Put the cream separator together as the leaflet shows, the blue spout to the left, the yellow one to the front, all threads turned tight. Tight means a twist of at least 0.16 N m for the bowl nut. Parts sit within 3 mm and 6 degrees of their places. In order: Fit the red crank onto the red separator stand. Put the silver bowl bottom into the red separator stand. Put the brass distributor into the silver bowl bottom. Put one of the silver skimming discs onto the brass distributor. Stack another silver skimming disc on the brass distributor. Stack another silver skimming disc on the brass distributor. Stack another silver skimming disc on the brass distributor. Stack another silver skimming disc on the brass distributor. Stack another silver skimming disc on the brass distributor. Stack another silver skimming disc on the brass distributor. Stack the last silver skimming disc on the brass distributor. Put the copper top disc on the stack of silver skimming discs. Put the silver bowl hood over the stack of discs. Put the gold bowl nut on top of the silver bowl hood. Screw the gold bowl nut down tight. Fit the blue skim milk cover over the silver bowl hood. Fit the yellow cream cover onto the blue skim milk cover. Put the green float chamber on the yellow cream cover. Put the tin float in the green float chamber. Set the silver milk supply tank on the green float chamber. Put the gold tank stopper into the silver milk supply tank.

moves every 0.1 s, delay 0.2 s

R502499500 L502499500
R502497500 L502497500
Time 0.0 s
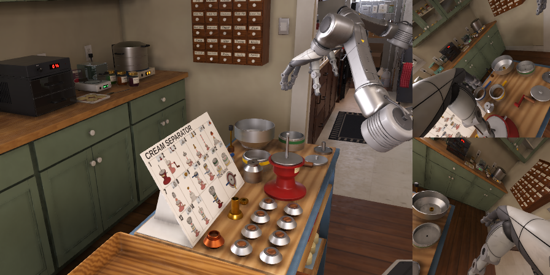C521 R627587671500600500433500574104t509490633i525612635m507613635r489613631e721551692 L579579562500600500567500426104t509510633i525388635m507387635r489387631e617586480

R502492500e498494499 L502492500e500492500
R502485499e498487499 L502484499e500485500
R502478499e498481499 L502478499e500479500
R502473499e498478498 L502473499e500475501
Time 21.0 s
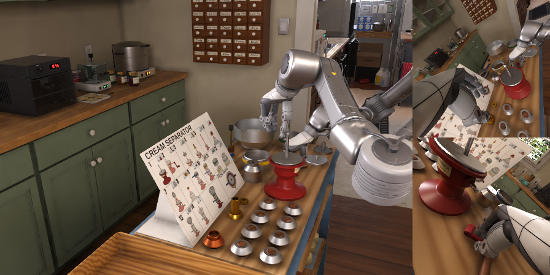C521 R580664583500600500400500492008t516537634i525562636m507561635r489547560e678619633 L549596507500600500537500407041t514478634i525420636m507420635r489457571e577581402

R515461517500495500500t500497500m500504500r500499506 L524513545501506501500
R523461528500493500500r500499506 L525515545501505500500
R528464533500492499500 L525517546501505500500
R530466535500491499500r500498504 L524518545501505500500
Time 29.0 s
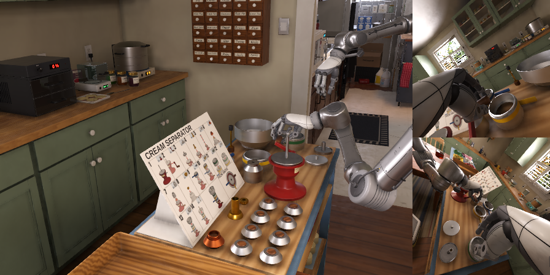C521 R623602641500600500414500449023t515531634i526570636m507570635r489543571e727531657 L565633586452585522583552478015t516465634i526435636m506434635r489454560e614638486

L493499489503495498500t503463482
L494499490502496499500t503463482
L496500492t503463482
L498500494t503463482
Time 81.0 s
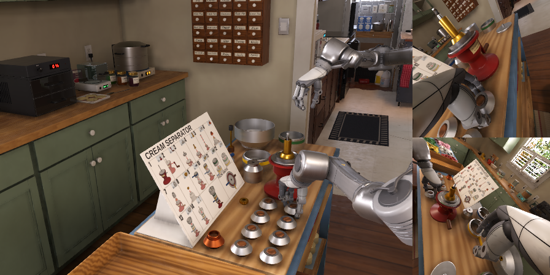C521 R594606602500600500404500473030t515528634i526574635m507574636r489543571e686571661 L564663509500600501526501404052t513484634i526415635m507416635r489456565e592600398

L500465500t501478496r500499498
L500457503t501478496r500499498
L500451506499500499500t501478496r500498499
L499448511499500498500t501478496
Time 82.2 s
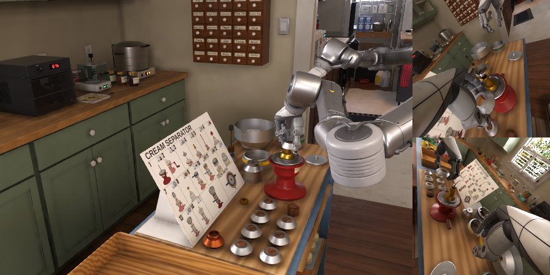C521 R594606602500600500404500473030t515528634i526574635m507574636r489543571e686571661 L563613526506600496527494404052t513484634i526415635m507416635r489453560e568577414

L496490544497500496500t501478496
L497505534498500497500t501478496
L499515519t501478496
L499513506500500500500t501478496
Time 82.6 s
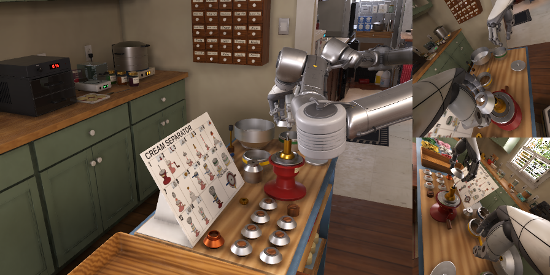C521 R594606602500600500404500473030t515528634i526574635m507574636r489543571e685571661 L561602544513599490526487404052t513484634i526415635m507416635r489453560e558572436

L500506499t501478496
Lt501478496
Lt501478496
L501502498t501478496
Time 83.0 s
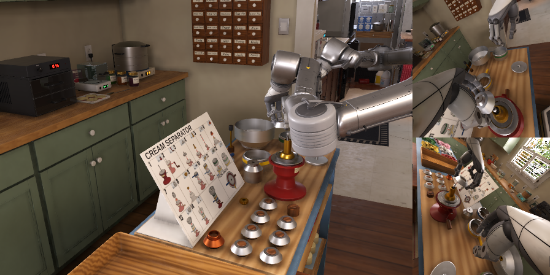C521 R594605602500600500404500473030t515528634i526574635m507574636r489543571e685571661 L560606550514598489526485404052t513484634i526415635m507416635r489453560e557574442

L507509493499500499500t501478496
L512517487497500498500t501478496
L511524488497500498500t500478496
L505528493498500498500t500478496
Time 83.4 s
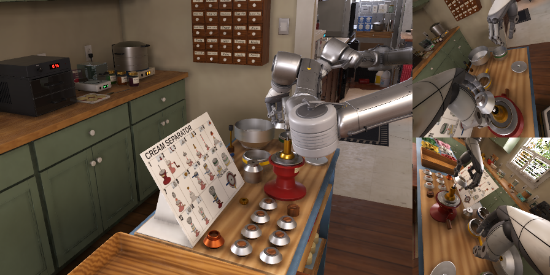C521 R594606602500600500404500473030t515528634i526574635m507574636r489543571e686571661 L561607549515598488526485405052t513484634i526415635m507416635r489453560e557575441

L502525497t500478496
L500518499499500499500t500478496i499512498
L500511499t500478496
L501506498t500478496
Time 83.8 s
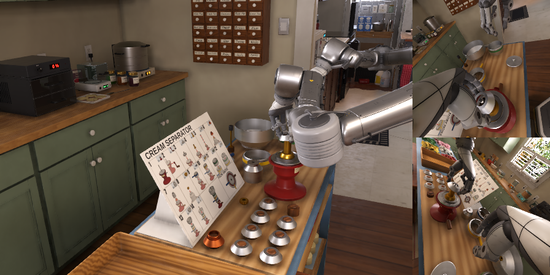C521 R594605602500600500404500473030t515528634i526574635m507574636r489543571e686571661 L564617546517597485525481405052t513484634i526415635m507416635r489453560e559580439

L502503497t500478496
L502502496t500478496
L502501496t500478496
L502501497t500478496
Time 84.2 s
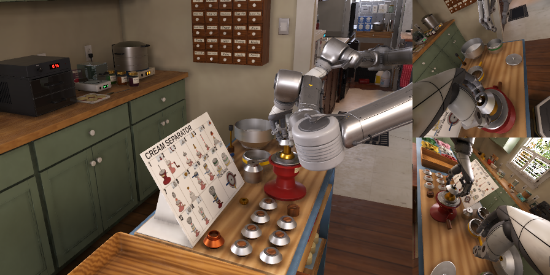C521 R594606602500600500404500473030t515528634i526574635m507574636r489543571e686571661 L564621546518597484525480405052t513484634i526415635m507416635r489453560e560582440

L502502498502500502500t500478496
L502503498504500505500t500478496
L501502497506500507500t500478496
L501502498507500508500t500478496
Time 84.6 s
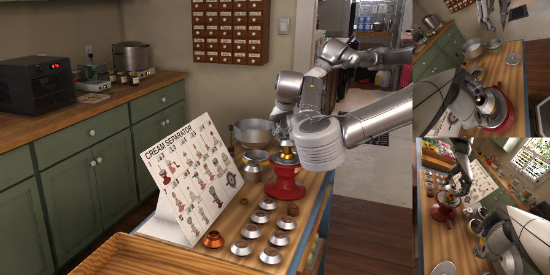C521 R594606602500600500404500473030t515528634i526574635m507574636r489543571e686571661 L565621546517597485525481405052t513484634i526415635m507416635r489453560e560582439

L501502498505500505500t500478496
Lt500478496
Lt500478496
Lt500478496
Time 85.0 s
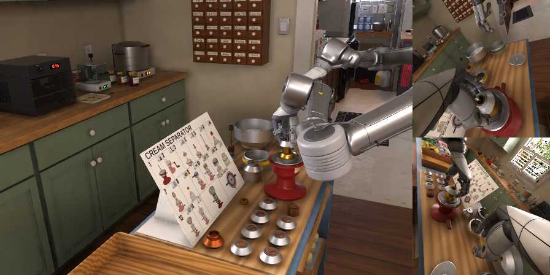C521 R594605602500600500404500473030t515528634i526574635m507574636r489543571e686571661 L565621546507600493527491404052t513484634i526415635m507416635r489453560e562586435

L500503498501500501500t500478496
L500510497503500504500t500478496
L500518497505500506500t500478496
L500518498504501505500t500478496
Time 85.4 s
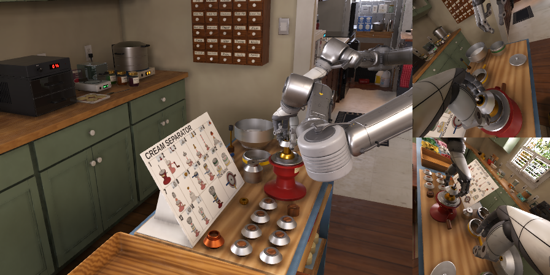C521 R594606602500600500404500473030t515528634i526574635m507574636r489543571e686571661 L565622546507600494527492404052t513484634i526415635m507416635r489453560e562586435

L500514498503501504500t500478496
L500508498t500478496
Lt500478496
Lt500478496m499510497
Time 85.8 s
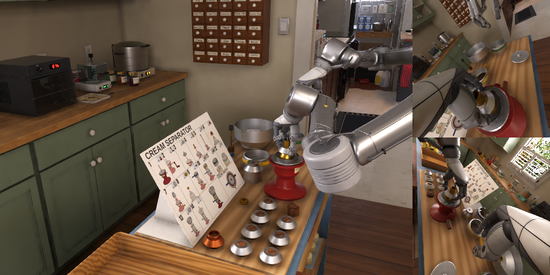C521 R594605602500600500404500473030t515528634i526574635m507574636r489543571e686571661 L564628546500600499526499403052t513484634i526415635m507416635r489453560e566592432

Lt500478496
Lt500483498i499509499m500508498
L500500499501499500500t500494500i500503500m500503500
Lt500501500i500499500m501500500
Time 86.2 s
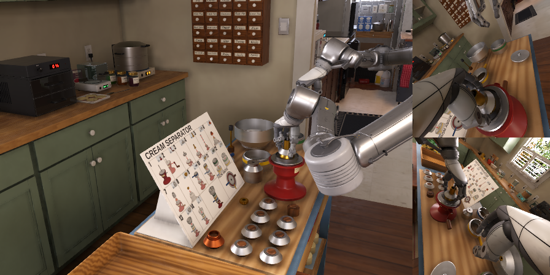C521 R594606602500600500404500473030t515528634i526574635m507574636r489543571e686571661 L564629546499600499526499403052t513484634i526415635m506416635r489453560e566593432

Lm500499500
Li500499500m500499500
Lt500500499i500499500m500499500
L500498499t500502500i500497500m500497500
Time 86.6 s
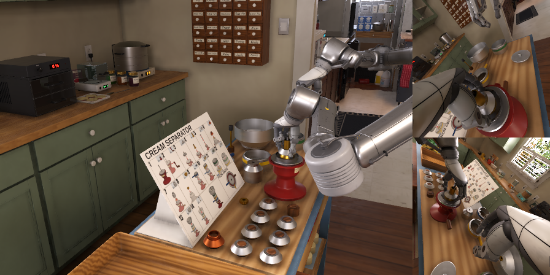C521 R594606602500600500404500473030t515528634i526574635m507574636r489543571e685571661 L564629546499600500527500404056t513486634i526414635m507415635r489453560e567593431

L500485499t499506500i500493500m500492500r500501503
L499471497i500494500m500493500r500501505
L494462488t500503500m500496500r500501506
L486463479i499499500r500501506
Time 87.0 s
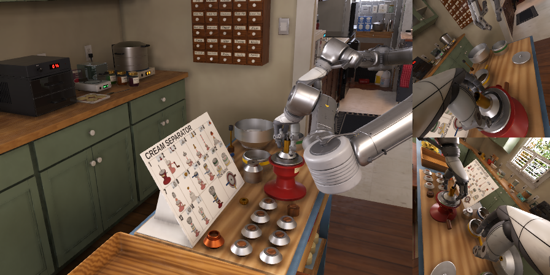C521 R594606602500600500404500473030t515528634i526574635m507574636r489543571e685571661 L564625546499600500527500404064t512490634i526409635m507409635r489454562e566592432

L478485469r500501505e498476480
L474511463501500499500r500502504
L474532463
L478543469
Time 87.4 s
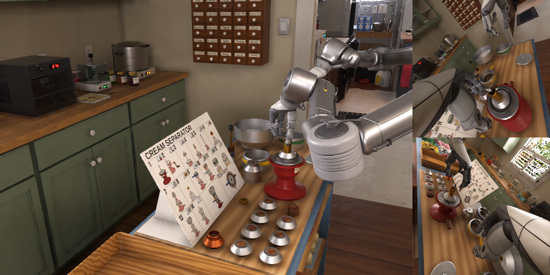C521 R594606602500600500404500473030t515528634i526574635m507574636r489543571e685571661 L558614537499600500527500404068t512491634i525407635m507407635r489455569e564581424

L481549474r500500501
L483550477501500500500
L484550477
L486548478
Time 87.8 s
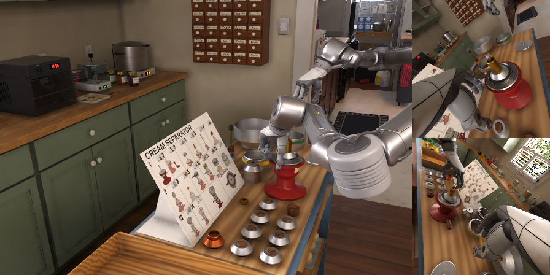C521 R594606602500600500404500473030t515528634i526574635m507574636r489543571e686571661 L549632525500600501527501404068t512491634i525407635m507407635r489456571e572583412

L491541484
L495532491
L499519496
hold
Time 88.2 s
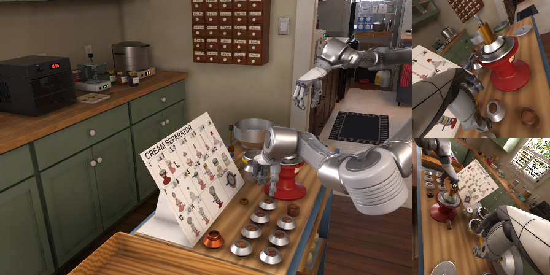C521 R594605602500600500404500473030t515528634i526574635m507574636r489543571e686571661 L544650518500600502527502404068t512491634i525407635m507407635r489456572e577590407

L500501499
hold
L500502499
L503510499
L505519500
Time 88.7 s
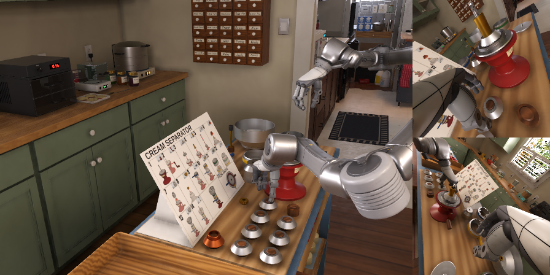C521 R594606602500600500404500473030t515528634i526574635m507574636r489543571e686571661 L544653517500600502527502404068t512491634i525407635m507407635r489456572e579592408

L504521500
L502519499
L501514498
L501510499
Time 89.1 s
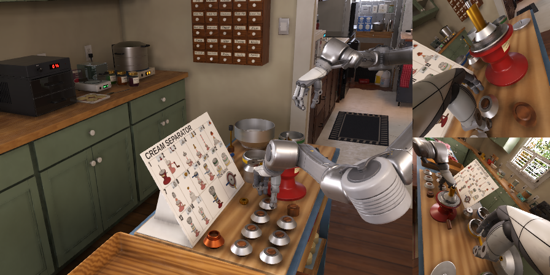C521 R594606602500600500404500473030t515528634i526574635m507574636r489543571e686571661 L545659518500600502527502404068t512491634i525407635m507407635r489456572e580596409

L500506499
hold
hold
hold
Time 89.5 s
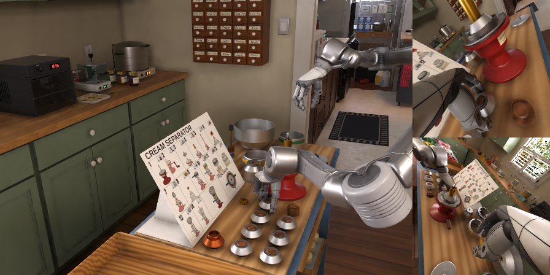C521 R594606602500600500404500473030t515528634i526574635m507574636r489543571e686571661 L545663518500600502527502404068t512491634i525407635m507407635r489456572e581598409

L501501498t501496500i500503500m500504500
Lt501495500i500507500m500505500
Lt501495500i500510500m500505500
Lt501495500i500505500m500505500
L501501499t501496500i500504500m500505500
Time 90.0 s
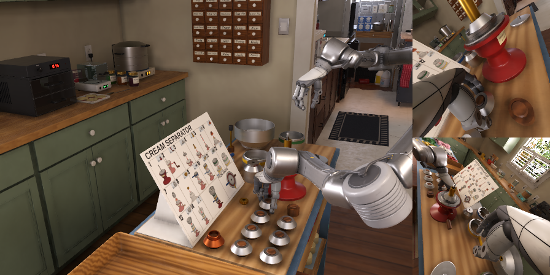C521 R594606602500600500404500473030t515528634i526574635m507574636r489543571e686571661 L545664518499600502527502404060t512488634i525411635m507411635r489456572e581598409

Lt500496500i500502500m500501500
Lt500489499i500506499m500504499r500500497
Lt501480498i499510499m500507498
Lt501479497i499511499m500509498r500500497
Lt501478496i499513498m499511497r500500497
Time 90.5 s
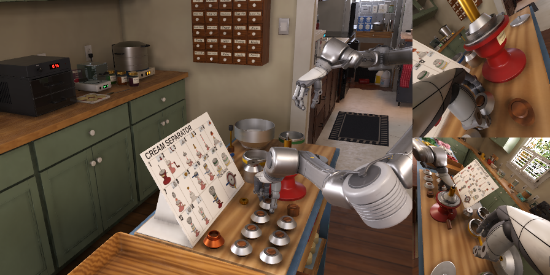C521 R594606602500600500404500473030t515528634i526574635m507574636r489543571e686571661 L546664518499600502527502404054t513485634i526415635m507415635r489456571e581598409

Lt501478496i499514498m499511498r500500497
L500500499500501500500t501478496r500500497
Lt501478496m500510498r500499497
L500501498t501478496r500499497
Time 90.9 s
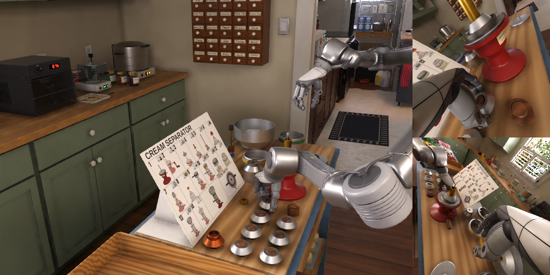C521 R594606602500600500404500473030t515528634i526574635m507574636r489543571e686571661 L546664518500600502527502404052t513484634i526416635m506416635r489456566e581598409

L500500498t501478496r500499497
L500492498t501478496r500499497
L500483499500499500500t501478496
L501474500t501478496r500499498
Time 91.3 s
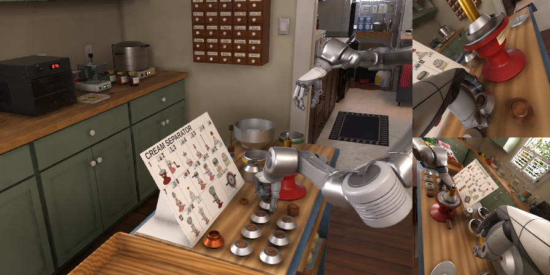C521 R594606602500600500404500473030t515528634i526574635m507574636r489543571e686571661 L546663518500600501526501403052t513484634i526416635m507416635r489455563e581598409

L502468501t501477496r500499499
L503459505499500499500t501477496
L505454510498500497500t501478496
L507451515498500496500t501478496
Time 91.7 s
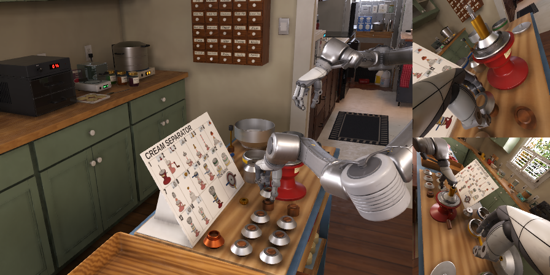C521 R594606602500600500404500473030t515528634i526574635m507574636r489543571e686571661 L546651518500600501527501404052t513484634i526416635m507416635r489454560e579593408

L509452519497501496500t501477496
L510452520497501496500t501477496
L510452521497500496500t501478496i498513498
L511454523497500496500t501478496
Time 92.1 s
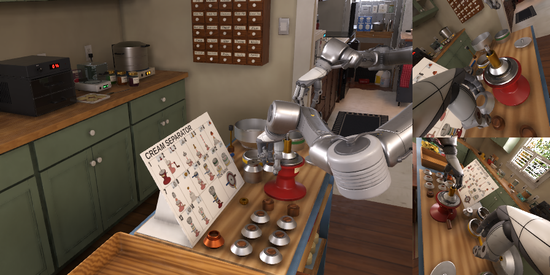C521 R594606602500600500404500473030t515528634i526574635m507574636r489543571e686571661 L549631526504600498526497404052t513484634i526416635m507416635r489454560e572584412

L513457527497500496500t501477496
L516465532496500496500t501477496
L517474536496500496500t501478496
L516485533497500496500t501478496
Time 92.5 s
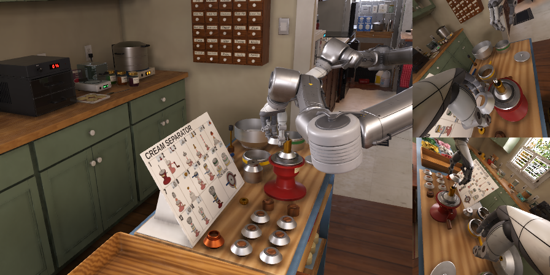C521 R594606602500600500404500473030t515528634i526574635m507574636r489543571e686571661 L554612536510599493526491404052t513484634i526416635m507416635r489454560e563576423

L513493526t501478496
L508499513500500499500t501477496
Lt501477496
Lt501478496
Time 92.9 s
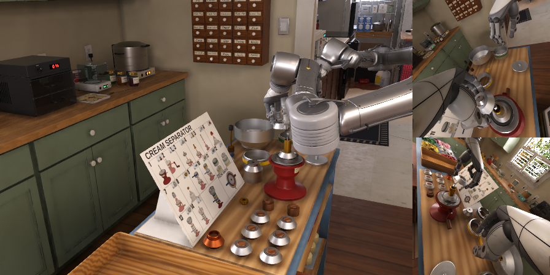C521 R594606602500600500404500473030t515528634i526574635m507574636r489543571e685571661 L560606550514598489526486404052t513484634i526416635m507416635r489454560e557573440

Lt501478496
L501502498500500499500t501478496
L507508493499500498500t500478496
L513515488497500497500t500477496e500504504
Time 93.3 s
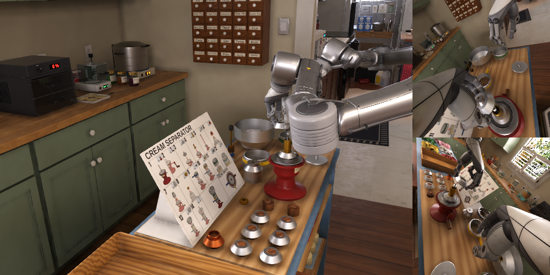C521 R594605602500600500404500473030t515528634i526574635m507574636r489543571e685571661 L560606550514598489526486404052t513484634i526416635m507416635r489454560e557573441

L511524488497500497500t500477496e501508505
L505528493498500497500t500478496
L502524497t500478496
L501517499t500478496
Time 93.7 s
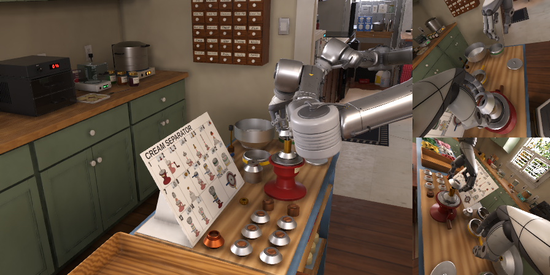C521 R594606602500600500404500473030t515528634i526574635m507574636r489543571e686571661 L564614546518597486525482405052t513484634i526416635m507416635r489454560e558575439

L500510499t500477496
L501507498t500477496
L502503497t500478496
L502502496t500478496
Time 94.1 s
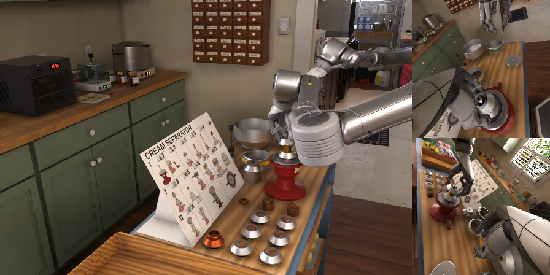C521 R594606602500600500404500473030t515528634i526574635m507574636r489543571e686571661 L564620546519597485525481405052t513484634i526416635m507416635r489454560e559579439

L502501496t500478496
L502501497t500477496
L502501497502500502500t500478496
L501502497504500505500t500478496
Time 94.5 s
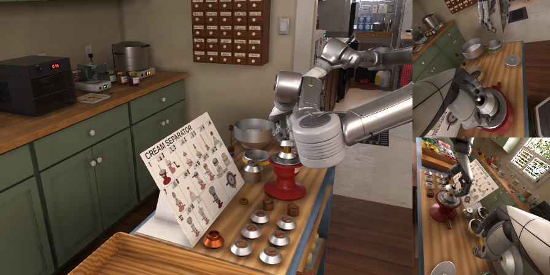C521 R594606602500600500404500473030t515528634i526574635m507574636r489543571e686571661 L565621546519597486525481405052t513484634i526416635m507416635r489454560e559580438

L501503497506500507500t500478496
L501503498507500507500t500478496
L501502498505500505500t500478496
L501502498t500478496
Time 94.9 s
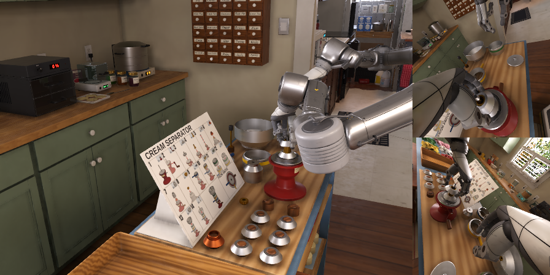C521 R594606602500600500404500473030t515528634i526574635m507574636r489543571e686571661 L565621546512599491526488404052t513484634i526416635m507416635r489454560e560582435

Lt499478496
Lt499478496
L500502498t499478496
L499509498503500504500t499478496
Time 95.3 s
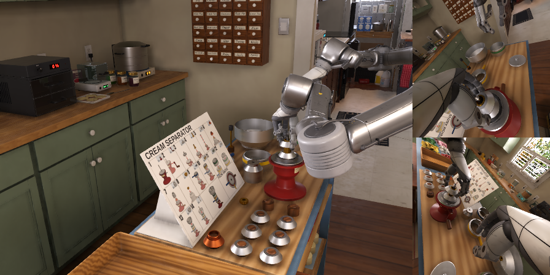C521 R594606602500600500404500473030t515528634i526574635m507574636r489543571e686571661 L565622546509599494526492404052t513484634i526416635m507416635r489454560e562584434

L499517498505500507500t499478496
L501519498505500506500t499478496
L501515498503500504500t499478496
L500508499502500502500t499478496
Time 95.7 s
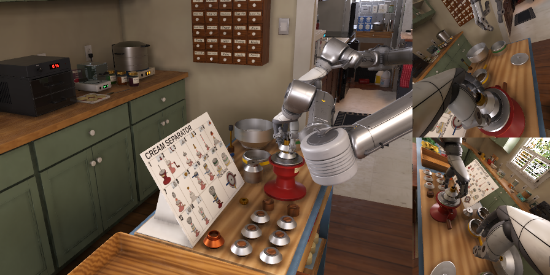C521 R594606602500600500404500473030t515528634i526574635m507574636r489543571e686571661 L564626546503600498527497404052t513484634i526416635m507416635r489454560e564587432

L500503499t499478496
Lt499478496
Lt499478496
Lt499483498i499510499m500507499
Lt500494500i500503500m500502500
